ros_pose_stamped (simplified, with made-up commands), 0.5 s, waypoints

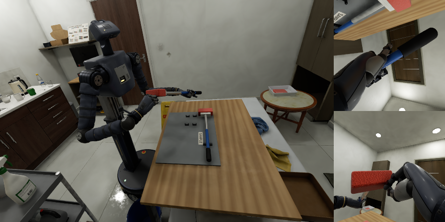R 432 -152 1194, 23 93 -27, 44 15 89, 0, tips 8 43 120, 20 42 122, 6 47 62, -10 44 54, -22 43 49. L 578 228 1093, 80 25 55, -60 39 69, 0, tips 62 -100 76, 23 -40 62, 6 -39 53, -12 -37 47, -28 -40 62. Base. Camera 839 -858 1583, -38 77 -51, 92 36 -14
right_pose: {position: {x: 0.4320, y: -0.1516, z: 1.1941}, orientation: {x: -0.252, y: -0.756, z: -0.602, w: 0.048}}
right_gripper: {position: 0.0000}
right_thumb: {thumb_x: 0.0082, thumb_y: 0.0427, thumb_z: 0.1202}
right_index: {index_x: 0.0200, index_y: 0.0417, index_z: 0.1219}
right_middle: {middle_x: 0.0061, middle_y: 0.0470, middle_z: 0.0619}
right_ring: {ring_x: -0.0098, ring_y: 0.0435, ring_z: 0.0541}
right_little: {little_x: -0.0225, little_y: 0.0425, little_z: 0.0494}
left_pose: {position: {x: 0.5777, y: 0.2284, z: 1.0929}, orientation: {x: 0.156, y: 0.450, z: 0.528, w: 0.704}}
left_gripper: {position: 0.0000}
left_thumb: {thumb_x: 0.0623, thumb_y: -0.0995, thumb_z: 0.0760}
left_index: {index_x: 0.0226, index_y: -0.0397, index_z: 0.0618}
left_middle: {middle_x: 0.0062, middle_y: -0.0387, middle_z: 0.0531}
left_ring: {ring_x: -0.0117, ring_y: -0.0366, ring_z: 0.0472}
left_little: {little_x: -0.0282, little_y: -0.0400, little_z: 0.0618}
base: {forward: 0.0000, left: 0.0000, turn_left: 0.000}

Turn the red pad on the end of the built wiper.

right_pose: {position: {x: 0.4956, y: -0.1783, z: 1.1434}, orientation: {x: -0.251, y: -0.756, z: -0.603, w: 0.048}}
right_thumb: {thumb_x: 0.0148, thumb_y: 0.0516, thumb_z: 0.1191}
right_index: {index_x: 0.0195, index_y: 0.0391, index_z: 0.1209}
right_middle: {middle_x: 0.0061, middle_y: 0.0439, middle_z: 0.0692}
right_ring: {ring_x: -0.0098, ring_y: 0.0409, ring_z: 0.0619}
right_little: {little_x: -0.0210, little_y: 0.0401, little_z: 0.0550}
left_pose: {position: {x: 0.5769, y: 0.2273, z: 1.0929}, orientation: {x: 0.167, y: 0.425, z: 0.561, w: 0.690}}
left_thumb: {thumb_x: 0.0644, thumb_y: -0.0960, thumb_z: 0.0798}
left_index: {index_x: 0.0224, index_y: -0.0408, index_z: 0.0575}
left_middle: {middle_x: 0.0051, middle_y: -0.0435, middle_z: 0.0528}
left_ring: {ring_x: -0.0126, ring_y: -0.0406, ring_z: 0.0460}
left_little: {little_x: -0.0287, little_y: -0.0425, little_z: 0.0587}
base: {forward: 0.0001, left: 0.0000, turn_left: 0.000}
